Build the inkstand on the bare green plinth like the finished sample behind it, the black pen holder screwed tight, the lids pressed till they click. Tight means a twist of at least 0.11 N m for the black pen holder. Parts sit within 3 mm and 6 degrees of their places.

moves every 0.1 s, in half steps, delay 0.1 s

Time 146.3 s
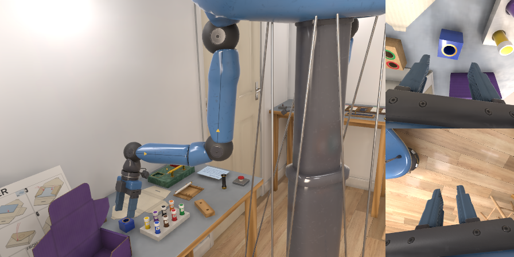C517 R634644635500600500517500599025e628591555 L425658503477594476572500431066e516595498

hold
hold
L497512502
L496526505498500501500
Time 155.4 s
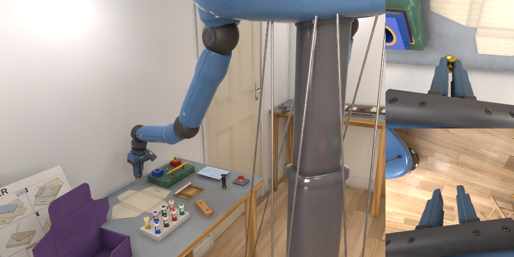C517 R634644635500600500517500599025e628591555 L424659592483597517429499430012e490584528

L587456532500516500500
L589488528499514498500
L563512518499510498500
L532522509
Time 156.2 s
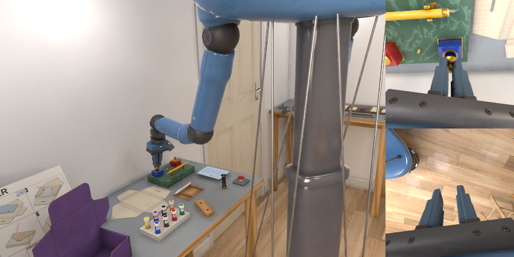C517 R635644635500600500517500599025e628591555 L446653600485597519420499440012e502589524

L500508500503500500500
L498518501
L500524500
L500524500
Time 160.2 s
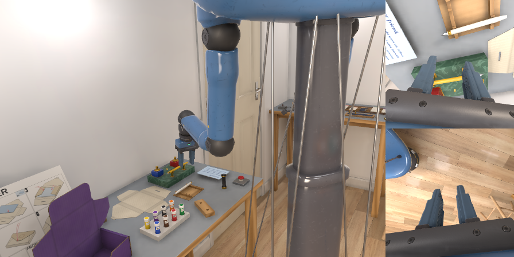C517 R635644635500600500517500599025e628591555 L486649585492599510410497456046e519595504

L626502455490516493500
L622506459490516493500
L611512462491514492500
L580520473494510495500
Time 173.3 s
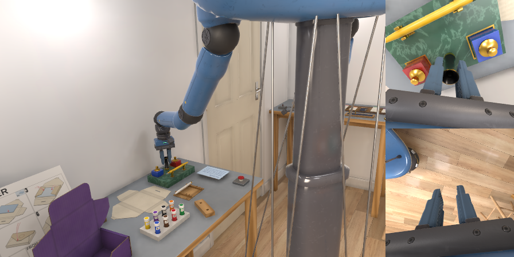C517 R635644635500600500517500599025e628591555 L457657613500600500402500481025e494576546

L501500502500614500500
L501500502500614500500
L501500502500614500500
L501500502500614500500
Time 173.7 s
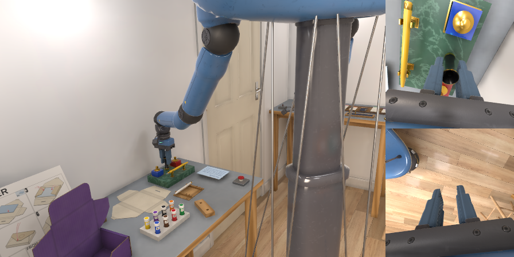C517 R634644635500600500517500599025e628591555 L457657613500600500422500563025e494575547

L501500502500614500500
L501500502500610500500
L501500502500596500500
L501500502500578500500
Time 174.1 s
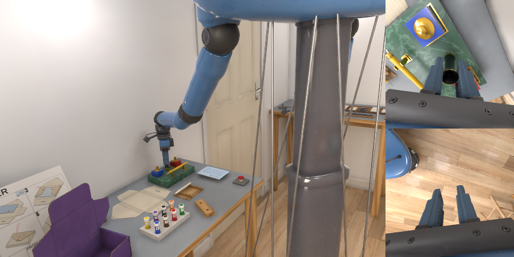C517 R635644635500600500517500599025e628591555 L457657614500600500495500600025e494575547

L501500502500544500500
L501500502500514500500
hold
hold
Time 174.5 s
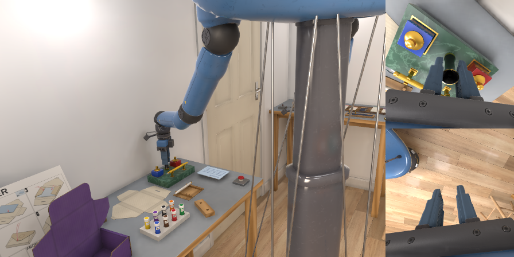C517 R635644635500600500517500599025e628591555 L457657614500600500523500597025e494575547

L503500500500500500510
L503500500500500500508
hold
hold
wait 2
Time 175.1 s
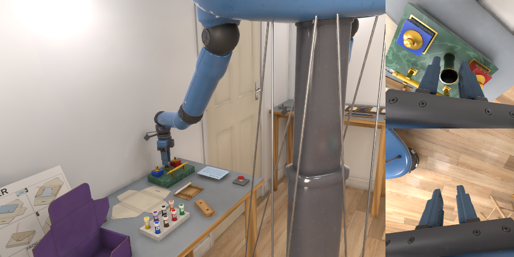C517 R635644635500600500517500599025e628591555 L457657614500600500524500597033e494575547

L499500498500482500500
L499500498500452500500
L500498500500424500500
L500498500500402500500
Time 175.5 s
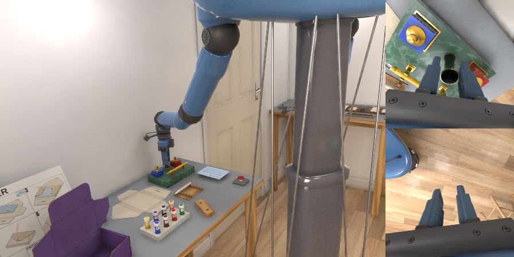C517 R635644635500600500517500599025e628591555 L457657614500600500499500600033e494575547

L500500500500390500500
L500500500500386500500
L500498500500386500500
L500498500500388500500
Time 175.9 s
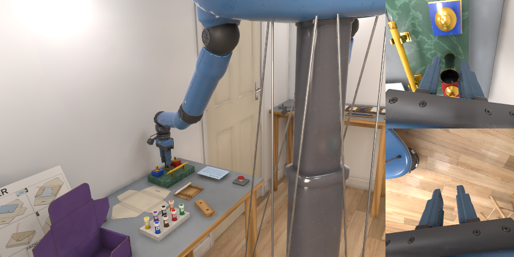C517 R635644635500600500517500599025e628591555 L457657614500600500432500574033e494575547

L500500500500388500500
L500500500500386500500
L500500500500386500500
L502500499500386500500
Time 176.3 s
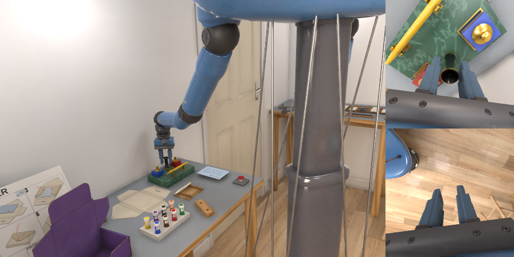C517 R635644635500600500517500599025e628591555 L457657614500600500400500496033e494575547

L502500499500386500500
L500498500500386500500
L500498500500386500500
L500500500500386500500
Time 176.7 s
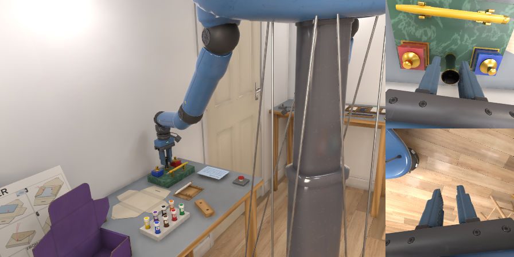C517 R635644635500600500517500599025e628591555 L457657614500600500439500421033e494575547

L500500500500388500500
L500498500500388500500
L500498500500386500500
L499500498500386500500
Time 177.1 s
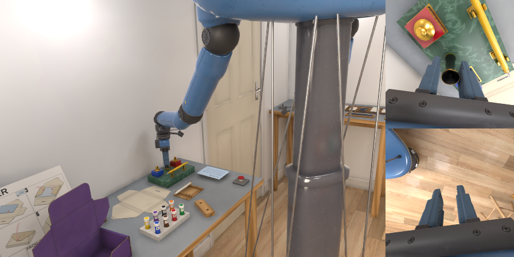C517 R635644635500600500517500599025e628591555 L457657614500600500521500402033e494575547

L499500498500388500500
L500500500500388500500
L500500500500396500500
L500500500500412500500
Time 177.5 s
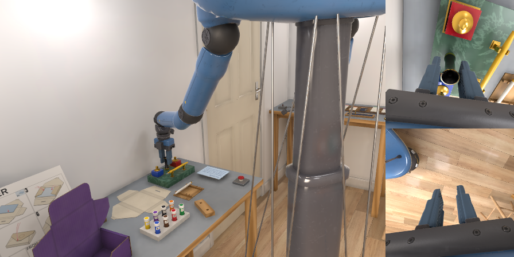C517 R635644635500600500517500599025e628591555 L457657614500600500588500453033e494575547

L502500499500440500480
L502498499500472500500
hold
hold
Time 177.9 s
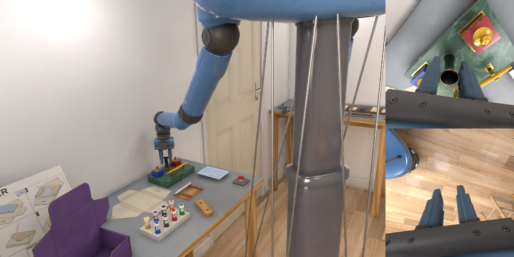C517 R635644635500600500517500599025e628591555 L457657614500600500600500498033e494576547

L500500500
hold
L500500500500518500500
L500500500500548500500
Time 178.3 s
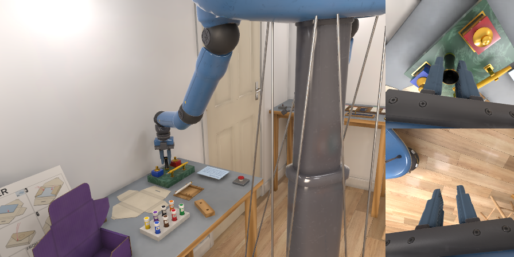C517 R635644635500600500517500599025e628591555 L457657614500600500600500499024e494576547

L500500500500576500500
L500500500500598500500
L500500500500610500500
L500500500500612500500
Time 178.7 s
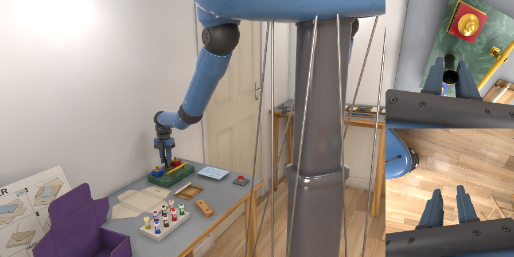C517 R635644635500600500517500599025e628591555 L457657614500600500585500447024e494575547

L500500500500614500500
L500500500500614500500
L500500500502612499500
L500500500502614499500
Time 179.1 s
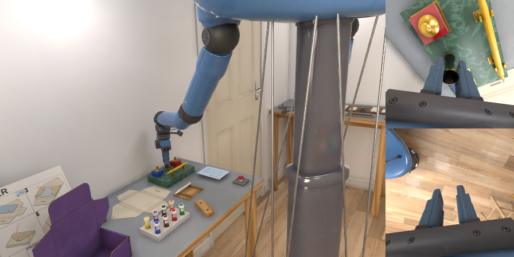C517 R635644635500600500517500599025e628591555 L457657614500600500514500401024e494575547

L500500500500614500500
L500500500500614500500
L500500500500614500500
L501500502500614500500
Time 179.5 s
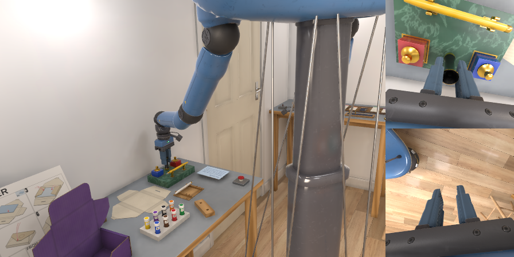C517 R635644635500600500517500599025e628591555 L457657614500600500426500433024e494575547

L501500502500614500500
L501500502500612500500
L501500502500612500500
L501500502500614500500
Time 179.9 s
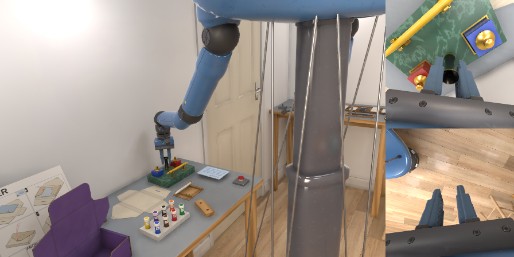C517 R634644635500600500517500599025e628591555 L457657613500600500400500503024e494575547

L501500502500614500500
L501500502500614500500
L501500502500614500500
L501500502499614498500
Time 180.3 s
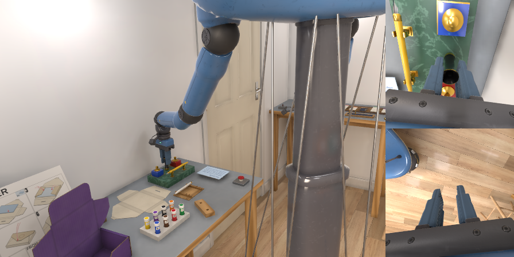C517 R635644635500600500517500599025e628591555 L457657614499600500447500585024e494576547

L501500502500604500500
L501500502500588500500
L501500502500560500500
L501500502500528500500
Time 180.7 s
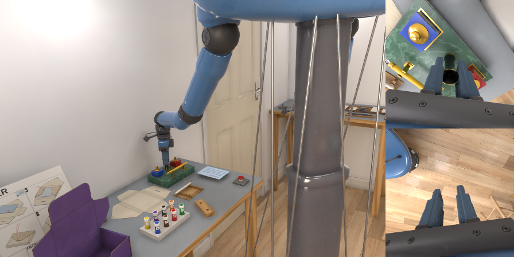C517 R635644635500600500517500599025e628591555 L457657614500600500511500599024e494575547

hold
hold
L503500500500498500510
L503500500500498500509
hold
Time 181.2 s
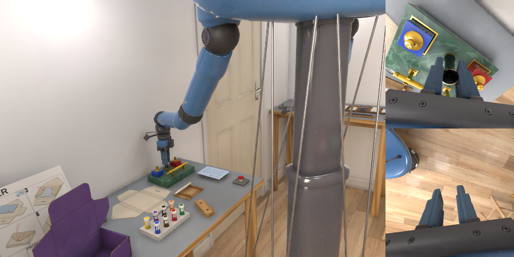C517 R635644635500600500517500599025e628591555 L457657614499600500523500597024e494576547

hold
L500500500500494500500
L499500498500468500500
L499500498500438500500
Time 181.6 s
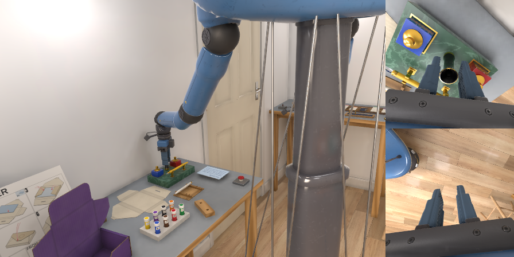C517 R635644635500600500517500599025e628591555 L457657614500600500518500598033e494575547

L499500498500412500500
L500498500500394500500
L500498500500388500500
L500500500500388500500
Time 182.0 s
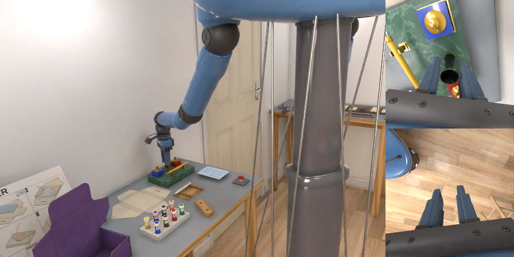C517 R635644635500600500517500599025e628591555 L457657614500600500450500587033e494575547

L500500500500386500500
L500498500500386500500
L502498499500388500500
L502500499500386500500
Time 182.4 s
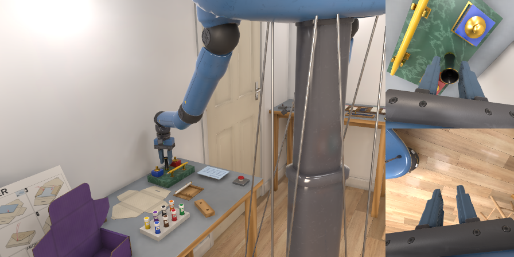C517 R635644635500600500517500599025e628591555 L457657614500600500402500518033e494575547

L500500500500386500500
L500500500500386500500
L500500500500386500500
L500500500500386500500
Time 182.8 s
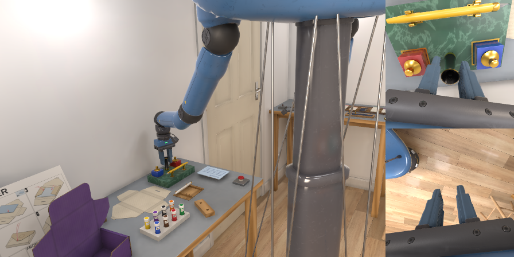C517 R635644635500600500517500599025e628591555 L457657614500600500431500428033e494575547

L500498500500386500500
L500498500500388500500
L500500500500388500500
L500500500500386500500
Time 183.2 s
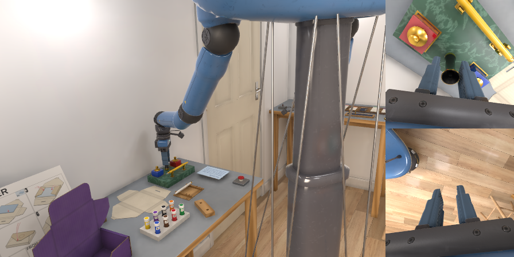C517 R635644635500600500517500599025e628591555 L457657614500600500499500400033e494575547

L500500500500386500500
L500498500500386500500
L500498500501388502500
L500500497501390502500
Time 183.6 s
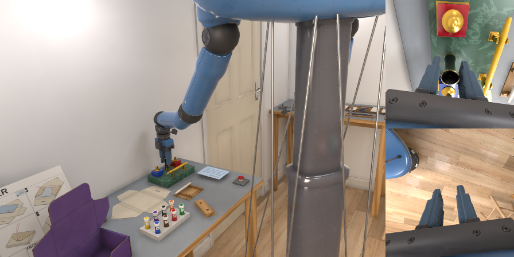C517 R635644635500600500517500599025e628591555 L457657614500600500583500444033e494575547

L502500499500404500500
L500500500500424500480
L500500500500456500500
hold
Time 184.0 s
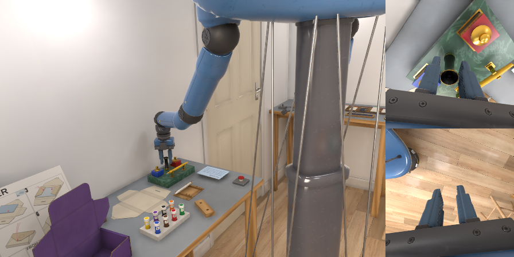C517 R635644635500600500517500599025e628591555 L457657614500600500600500496032e494576547

L500498500500498500500
L500498500500506500500
L500498500500532500500
L500498500500562500500
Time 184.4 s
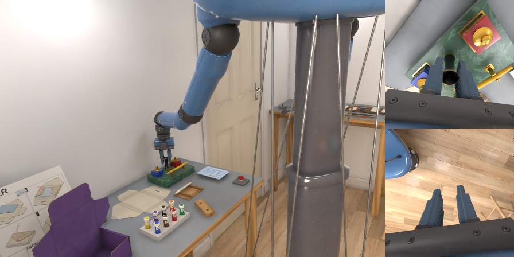C517 R635644635500600500517500599025e628591555 L457657614500600500600500493025e494576547

L500498500500588500500
L500500500500606500500
L500500500500612500500
L500500500500612500500
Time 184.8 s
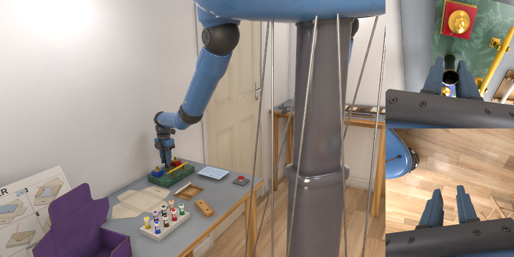C517 R635644635500600500517500599025e628591555 L457657614500600500572500430025e494575547

L500500500500614500500
L500500500500614500500
L500500500500614500500
L500500500500614500500
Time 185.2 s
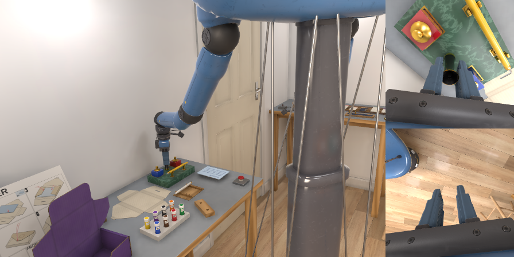C517 R635644635500600500517500599025e628591555 L457657614500600500493500400025e494575547

L500500500500614500500
L498500501500612500500
L498500501500612500500
L498500501500614500500
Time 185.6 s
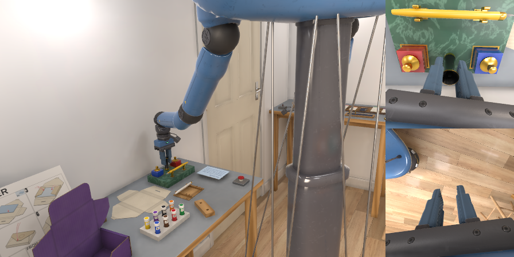C517 R635644635500600500517500599025e628591555 L457658613500600500419500441025e494575547

L500500503500614500500
L501500502500614500500
L501500502500614500500
L501500502500614500500
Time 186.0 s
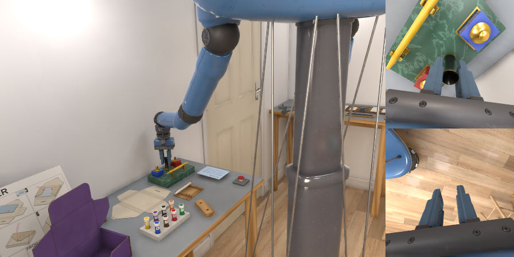C517 R635644635500600500517500599025e628591555 L457658613500600500403500524025e494575547

L501500502500614500500
L501500502500614500500
L501500502500614500500
L501500502500610500500
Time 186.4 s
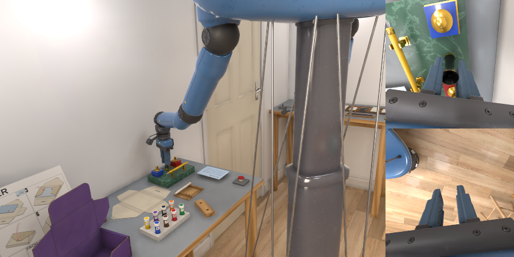C517 R635644635500600500517500599025e628591555 L457658614500600500457500590025e494575547

L501500502500596500500
L501500502500576500500
L501500502500544500500
L500500500500516500500
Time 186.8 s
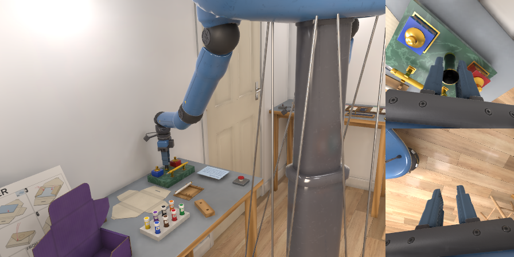C517 R635644635500600500517500599025e628591555 L457658614500600500520500598024e494575547

hold
hold
L500500500500500500512
hold
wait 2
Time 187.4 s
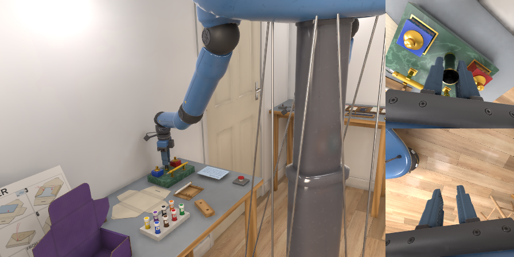C517 R635644635500600500517500599025e628591555 L457658614500600500523500597025e494575547

hold
hold
L500496500
L500478500
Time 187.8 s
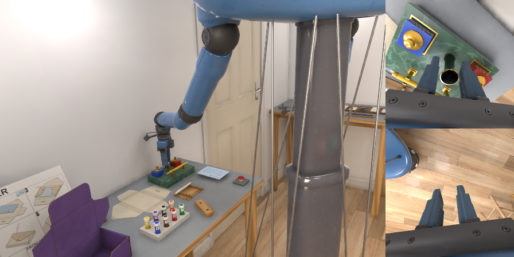C517 R635644635500600500517500599025e628591555 L457658614500600500523500597036e494575547

L502462499
L502456496502492499500
L504458492502480499494
L510468483504450495500
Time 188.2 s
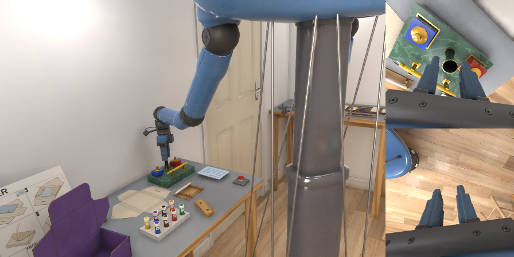C517 R635644635500600500517500599025e628591555 L457650613500600501518499598036e495577544

L516480471507422490500
L516488465507408490500
L518492464505404486500
L519496466504404482500
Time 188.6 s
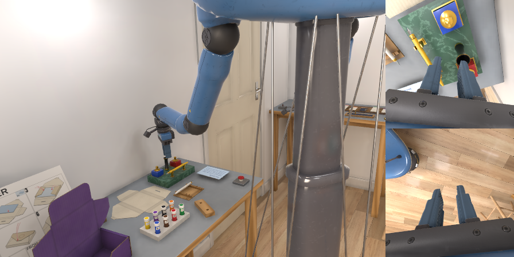C517 R635644635500600500517500599025e628591555 L461645606506600508451496587030e499585533

L520498463501404482500
L520500460500404480500
L520502460499404478500
L520504457496404478500
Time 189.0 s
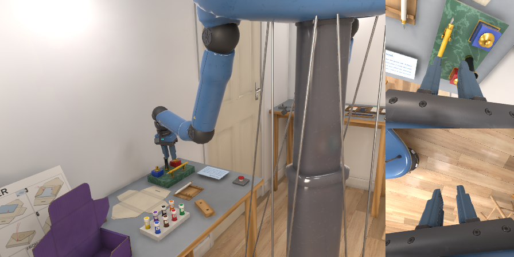C517 R635644635500600500517500599025e628591555 L465645599511598515408505540030e502589525

L520506457495406476500
L520508457494406475500
L520508460492406473500
L518510461491406472500
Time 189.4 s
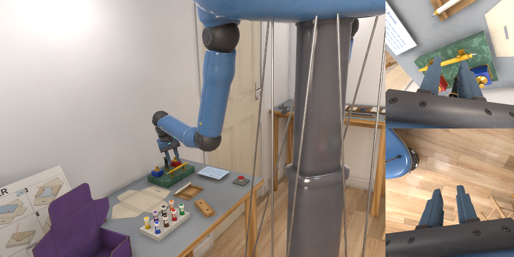C517 R635644635500600500517500599025e628591555 L470646589516596521408523469030e508593515

L518510461490406470500
L515510464489408468500
L515512466488408467500
L513514468486408468500
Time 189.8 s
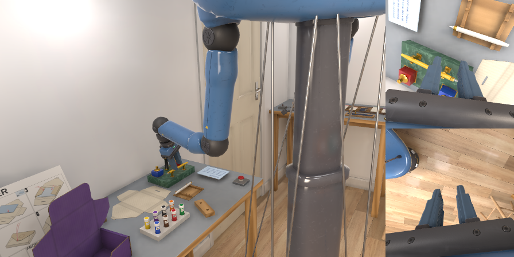C517 R635644635500600500517500599025e628591555 L473648581521594528459534416030e513595506

L512516469485410466500
L510516470485410464500
L511518472485410464500
L511522472484412462500
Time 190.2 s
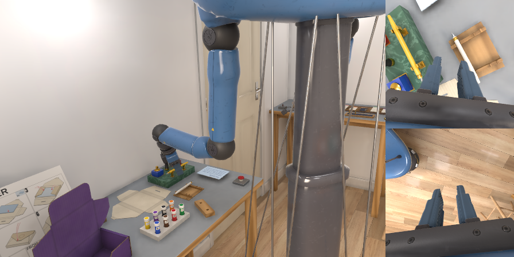C517 R635644635500600500517500599025e628591555 L476653573525590534541522411030e519596498

L510526473482418463500
L507528480487438472500
L505526486492464483500
L502516493496484491500
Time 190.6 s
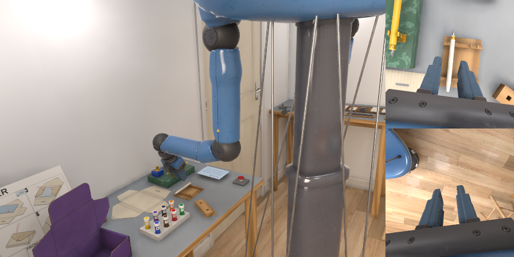C517 R635644635500600500517500599025e628591555 L478658569527588538578503438030e522596496

hold
hold
hold
L500512500
L500528500
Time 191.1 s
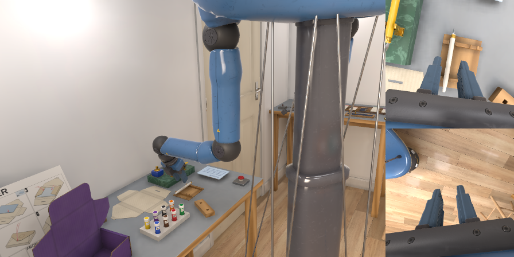C517 R635644635500600500517500599025e628591555 L478660569528588538581500441030e522596496

L500538500
L500542500500500503500
L500538500
L500530500
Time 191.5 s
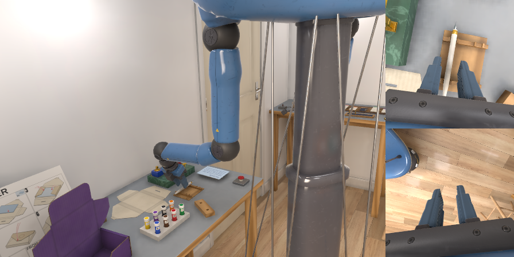C517 R635644635500600500517500599025e628591555 L478667569527588538580501441030e521596497

L499516498
hold
hold
L502500499500500500470
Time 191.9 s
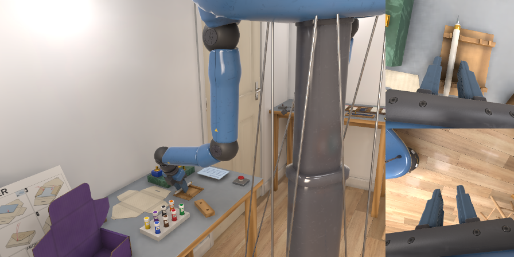C517 R635644635500600500517500599025e628591555 L478671569527588538580501441030e520596497

hold
hold
hold
hold
hold
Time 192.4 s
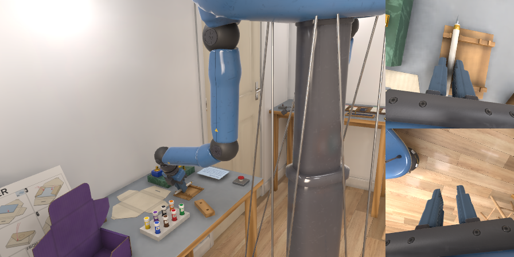C517 R635644635500600500517500599025e628591555 L478672569527588538580501441009e521596497

hold
L500498500
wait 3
L500482500
L498464504502504503500
